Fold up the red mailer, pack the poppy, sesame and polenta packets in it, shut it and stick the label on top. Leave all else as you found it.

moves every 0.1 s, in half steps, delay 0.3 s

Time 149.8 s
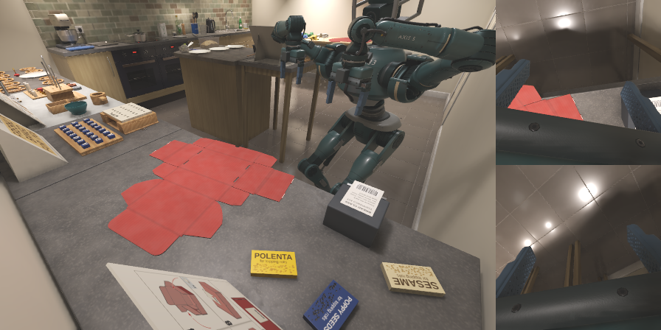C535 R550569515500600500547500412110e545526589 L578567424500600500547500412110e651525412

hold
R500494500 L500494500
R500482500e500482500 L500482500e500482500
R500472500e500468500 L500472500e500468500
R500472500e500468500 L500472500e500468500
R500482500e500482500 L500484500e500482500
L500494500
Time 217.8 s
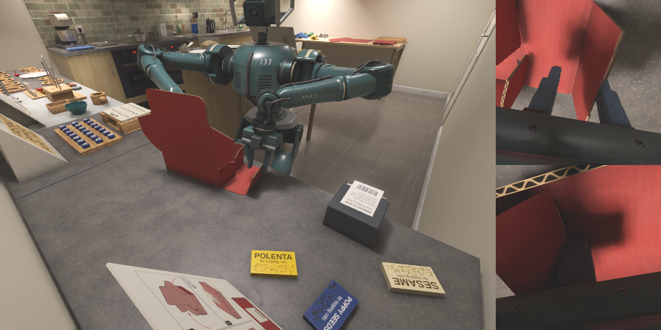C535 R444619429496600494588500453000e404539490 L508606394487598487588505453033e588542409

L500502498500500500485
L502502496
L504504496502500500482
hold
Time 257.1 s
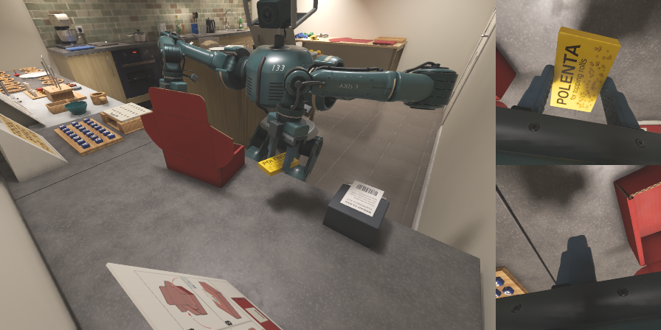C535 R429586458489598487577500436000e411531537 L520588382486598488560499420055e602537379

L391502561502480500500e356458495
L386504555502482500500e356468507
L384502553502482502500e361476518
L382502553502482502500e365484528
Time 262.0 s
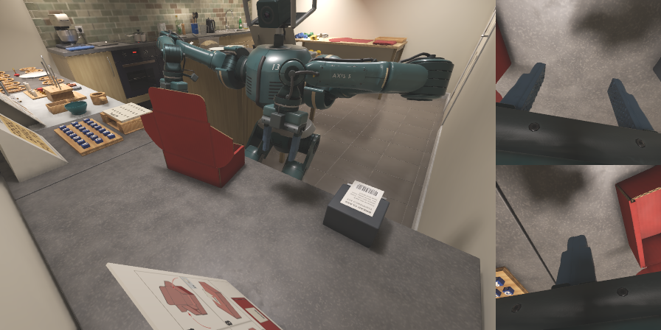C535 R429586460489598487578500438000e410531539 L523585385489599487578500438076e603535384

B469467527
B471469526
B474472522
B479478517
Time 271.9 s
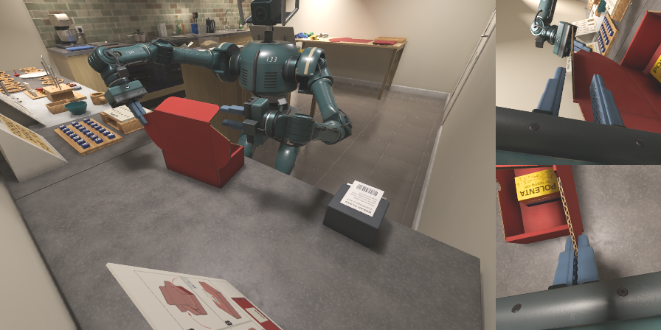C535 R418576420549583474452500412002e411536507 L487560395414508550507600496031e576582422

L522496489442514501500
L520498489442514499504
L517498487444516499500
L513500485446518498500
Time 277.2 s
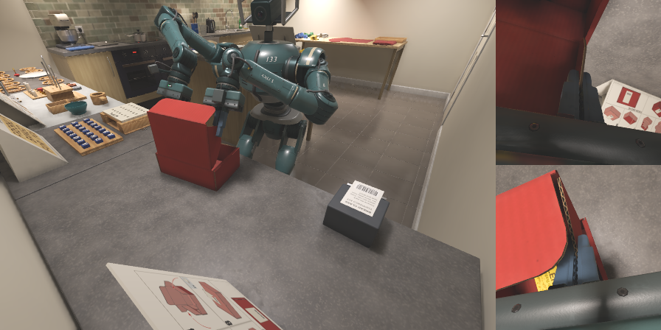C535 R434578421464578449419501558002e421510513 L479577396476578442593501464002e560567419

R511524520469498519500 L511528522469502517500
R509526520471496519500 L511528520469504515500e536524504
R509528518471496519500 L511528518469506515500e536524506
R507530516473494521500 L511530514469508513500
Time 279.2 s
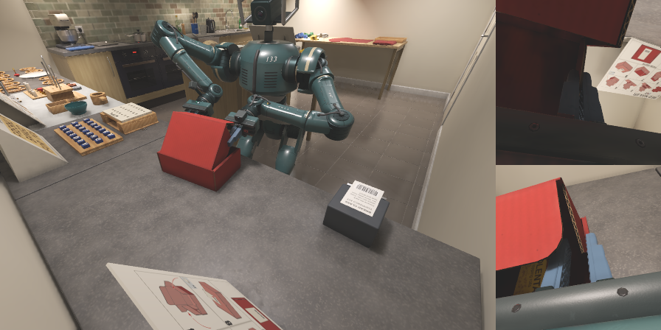C535 R440587439454530416413502549016e416519510 L484589405457527414590503456002e576581422

R466478460544494464500e481522525
R472478453542494464500e489526488
R476478453544494464500e502518460
R478478455544494464492
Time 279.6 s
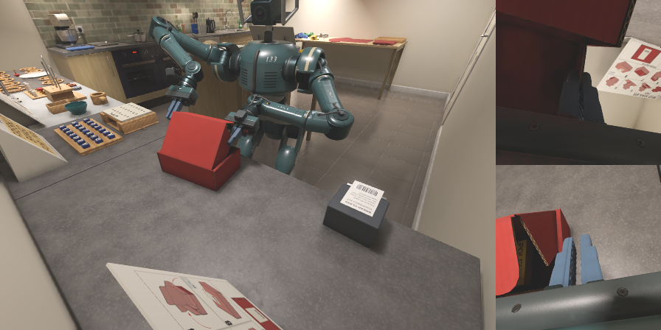C535 R427581440468567433411504546007e404520536 L484589405457527414590503456002e576581422

R482478457540494464500
R486480457538494466500
R510486451537492468500
R541496444533492470500
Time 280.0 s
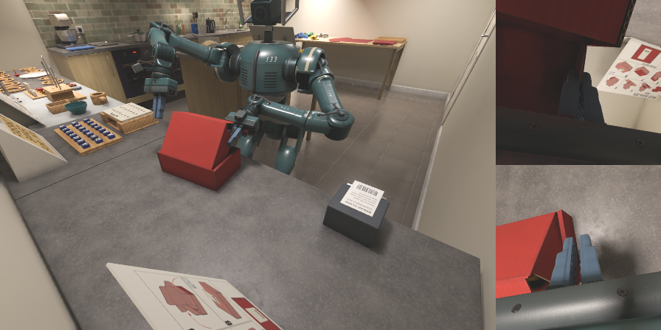C535 R422576430492590457412514545000e406523524 L484589405457527414590503456002e576581422

R569508443527494473500
R587516442521494477500
R590520448517494481500
R582522456515496483500
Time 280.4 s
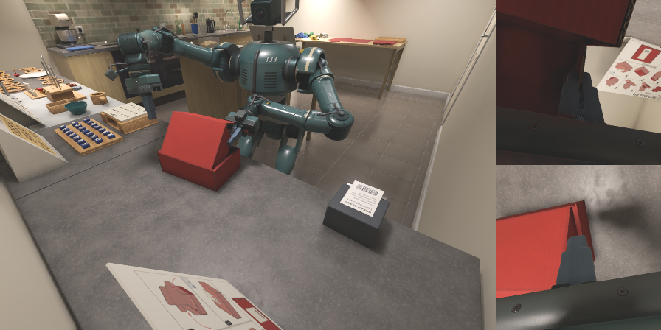C535 R427574419517597482413523544000e419529501 L484589405457527414590503456002e576581422

R571522469511496487500
R548524494506498494500
R525524513502500498500
R507514514
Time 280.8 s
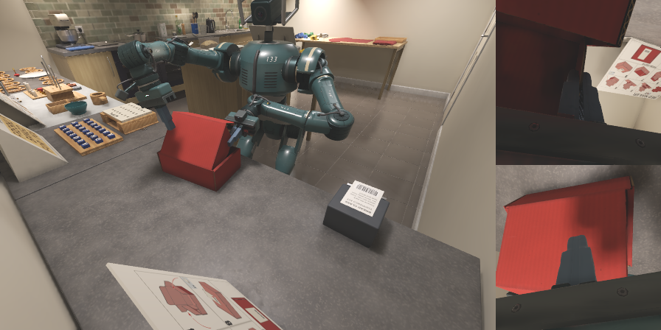C535 R445578409531595496415530544000e438537484 L484589405457527414590503456002e576581422

R502504506
R500500500
hold
hold
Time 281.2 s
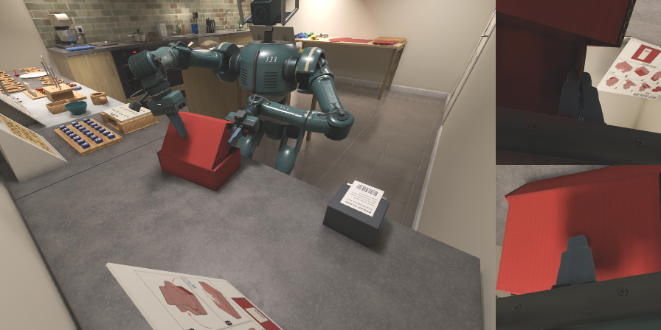C535 R451582410533594498416530544000e434537486 L484589405457527414590503456002e576581422

L502502500502500500518
hold
hold
hold
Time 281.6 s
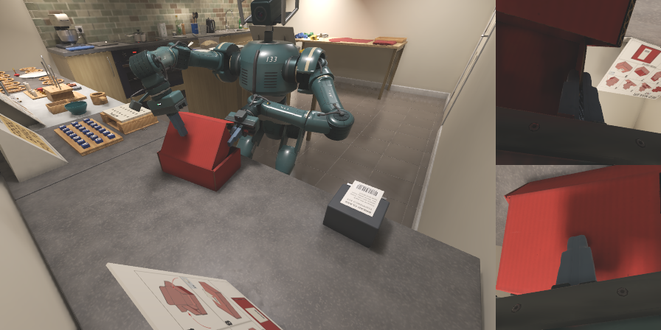C535 R451582410533594498416530544000e434537486 L484589405457527414590503456002e576581422

L504496508
L526482543502502496500
L549472566508504492491e510486498
L560470537525504483500e532466493
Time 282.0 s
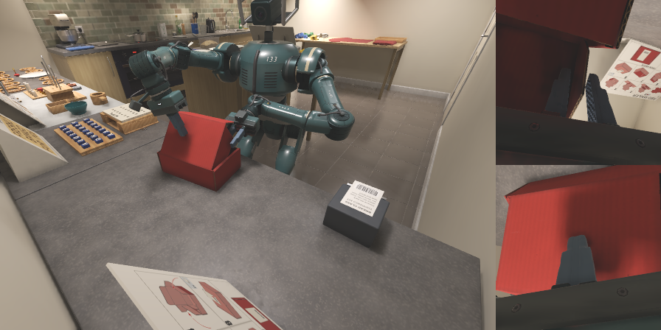C535 R451582410533594498416530544000e434537486 L485589405457528414590503456020e576581422

L556470499543502474494e538450490
L538456492551500470500
L514442507553502472494e475426483
L489436523555502475500e455404482
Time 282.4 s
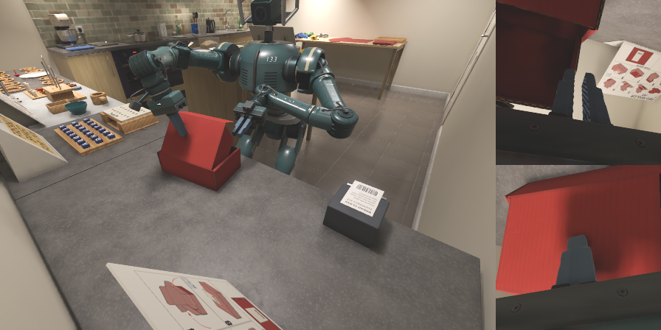C535 R451582410533594498416531544000e434537486 L495584414458543420589501454007e582575421

L466442536553502482500e443396487
Re500498500 L430470551548504494500e438408497
L403498561540504506500e428444503
L391510563535502512500e422482506
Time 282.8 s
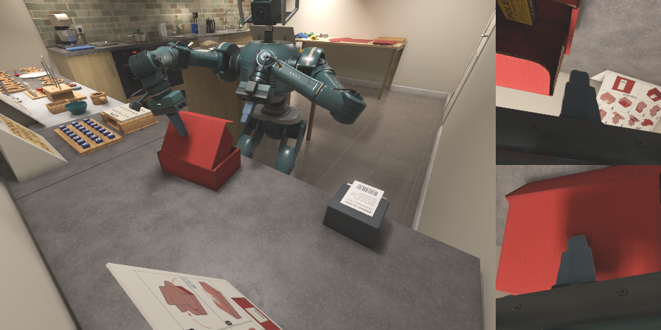C535 R451582410533594498416530544000e433536486 L496571416469577444589502454000e574556418

L399512557531502515500
L438510535518502509500
L478506511
hold
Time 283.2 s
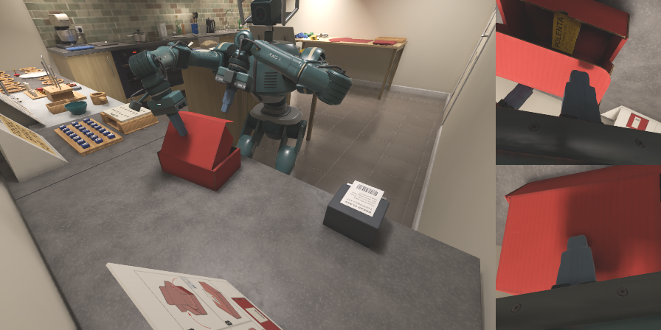C535 R451582410533594498416530544000e434537486 L476570429464588469587519455000e558549419

hold
hold
L500502500
R500502502 L498514496
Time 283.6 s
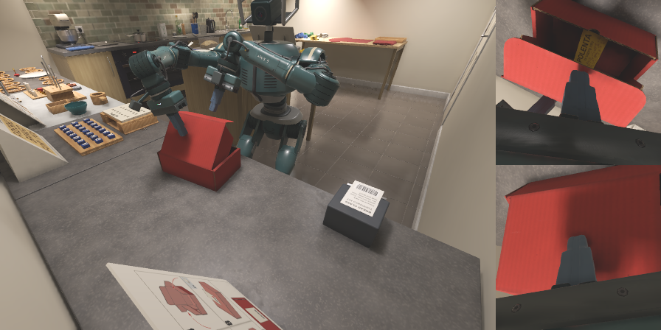C535 R451582410533594498416530544000e434536486 L471571432462589474586524455000e556550419

R502504504 L496526492
R502504506 L496532490498500502500
R502504506 L496532492
R504508508 L498536496
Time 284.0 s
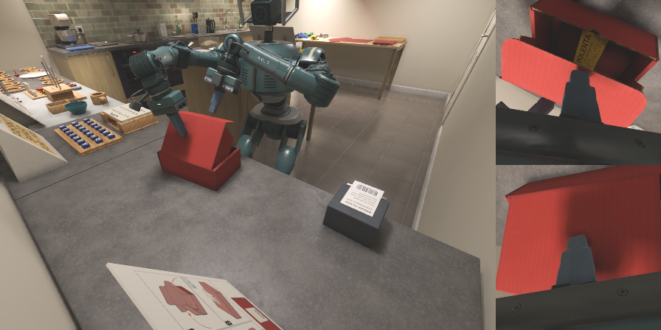C535 R451582411533594498416531544000e433536487 L470573431462589474586524455000e556551419

R507512512 L500544498
R507516514 L500546498
R507518514 L498544498
R507520514 L498542496
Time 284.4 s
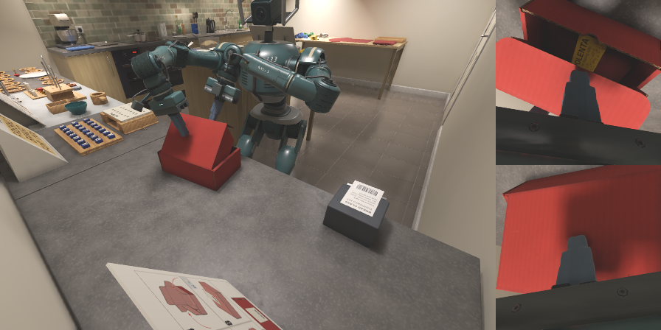C535 R452584412533594498416531544000e430536489 L470582430461588473586524455000e557557419

R507522514 L498540496
R507522512 L498532496
R504520510 L500524498
R504520508 L500518502
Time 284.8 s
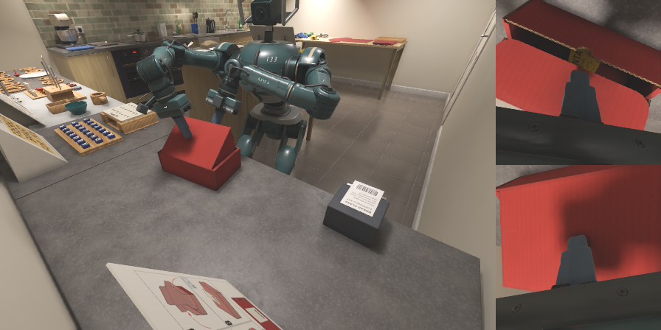C535 R453587415533594498416530544000e427536491 L469591429461588473586524455000e559562419

R504520508 L500512504
R502520506 L502506504
R502520506 L508500504
R502524506 L536488504496500494500e522482495
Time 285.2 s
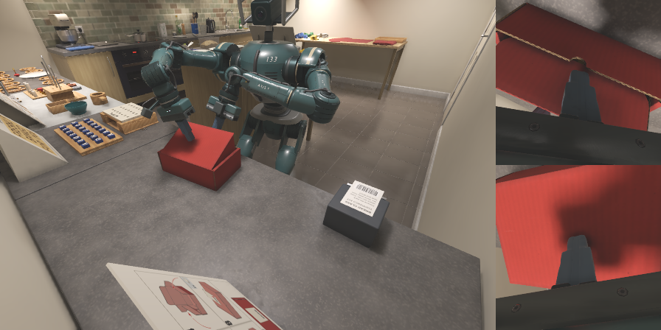C535 R454590417533594498416530544000e425537492 L469595430461588473586524455000e559564419

R502530506 L568472501493500488500
R500532504 L587460482491500482500
R500530502 L592456464489500478500
R500526502 L594454454489500476500
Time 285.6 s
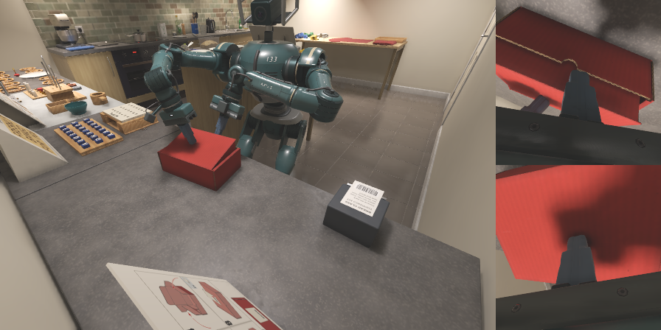C535 R455595418533594498416531544000e423539493 L477592430464589471587520454000e564561418

R498520500 L588456456489500478500
R498516500 L557472471493500486500
hold
hold
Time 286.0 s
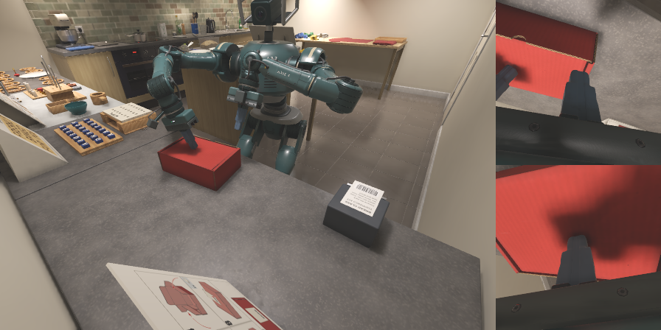C535 R455599418533594498416531544000e422541493 L497583422478590464588503453000e576554418

hold
R498514500502500500500 L500500498
hold
hold
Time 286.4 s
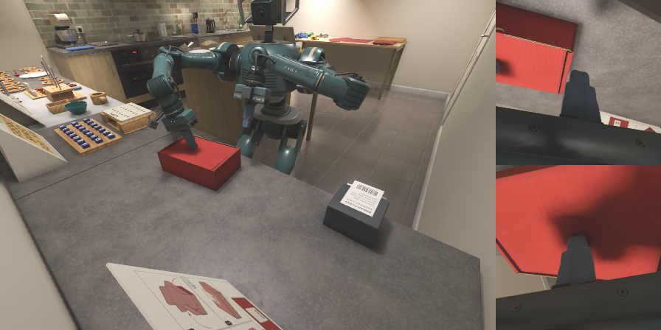C535 R455599418534594497416531544000e422541493 L499581421480591463588500453000e578553418

L498500496
hold
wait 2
R492470498500500502510 L521500487492508494516
R480432497500502506516 L545496474486518491532
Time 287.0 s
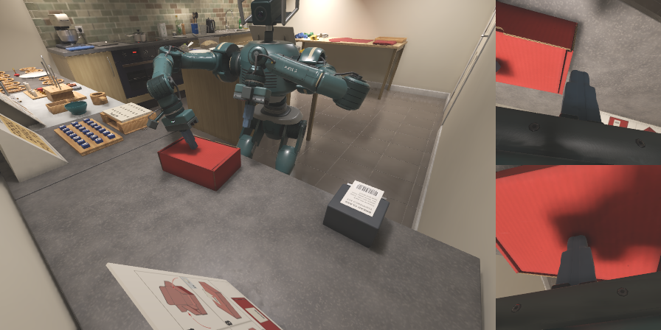C535 R455599418534594498416531544000e422541493 L499581421480591463589500453000e578553418

R451428490499504514500 L557492469481522489500e567488511
R423456488497506522517 L561492467479524489533
R405478484495508526500 L572494457473530485500
R411486484495506526500 L588494448469536481500
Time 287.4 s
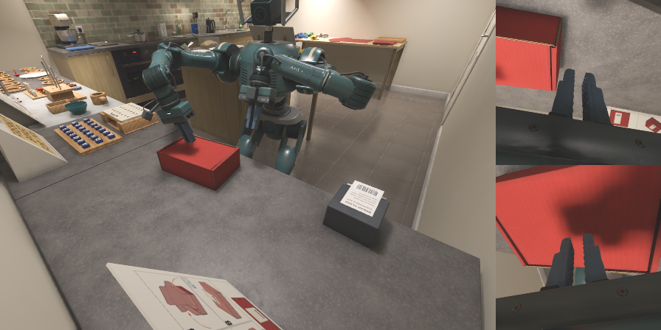C535 R450589417529596497415527545016e423536494 L507580416481588457583491445020e587552419

R448492490497504516500 L597494439465540480500
R482498497 L601494431463544478500
L601498429463544478500
L601500433463544478500
